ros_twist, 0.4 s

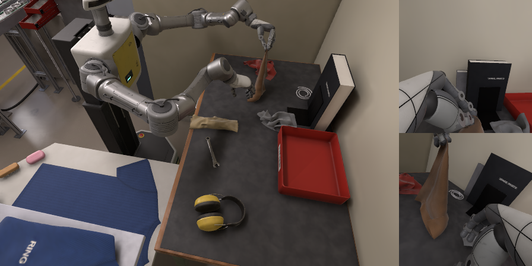R 695 1 1051, 3 19 -98, 96 27 8, 44, tips 14 21 134, 25 81 136, 7 81 135, -11 82 131. L 786 201 1192, 28 -61 -74, -96 -19 -20, 0, tips 17 -44 135, 28 -51 135, 6 -52 136, -11 -52 132. Base. Camera 687 -881 1820, -14 61 -78, 98 22 -1

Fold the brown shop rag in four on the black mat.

right_twist: {linear: {x: 0.000, y: 0.000, z: 0.000}, angular: {x: 0.00, y: 0.00, z: 0.00}}
right_gripper: {position: 0.044}
right_thumb: {thumb_x: 0.000, thumb_y: 0.000, thumb_z: 0.000}
right_index: {index_x: 0.000, index_y: 0.000, index_z: 0.000}
right_middle: {middle_x: 0.000, middle_y: 0.000, middle_z: 0.000}
right_ring: {ring_x: 0.000, ring_y: 0.000, ring_z: 0.000}
left_twist: {linear: {x: 0.000, y: 0.000, z: 0.000}, angular: {x: 0.00, y: 0.00, z: 0.00}}
left_gripper: {position: 0.000}
left_thumb: {thumb_x: 0.000, thumb_y: 0.000, thumb_z: -0.002}
left_index: {index_x: 0.000, index_y: 0.000, index_z: 0.000}
left_middle: {middle_x: 0.000, middle_y: 0.000, middle_z: 0.000}
left_ring: {ring_x: 0.000, ring_y: 0.000, ring_z: 0.000}
cmd_vel: {linear: {x: 0.000, y: 0.000}, angular: {z: 0.000}}
